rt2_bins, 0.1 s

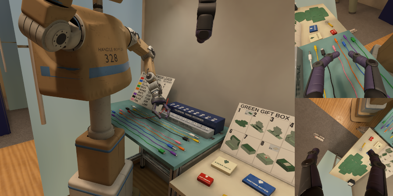R 417 -397 1372, 0 0 -100, 0 100 0, 126, tips 0 -74 146, 0 74 147. L 264 235 960, 42 -73 -54, -86 -50 1, 22, tips 0 19 146, 0 -19 147. Base. Camera 413 -678 1352, -25 92 -29, 96 27 3

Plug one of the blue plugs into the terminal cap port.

0 128 128 128 128 128 128 0 128 128 128 128 128 128 130 116 116 120 123 152 211 128 128 128 128 128 128 128 128 128
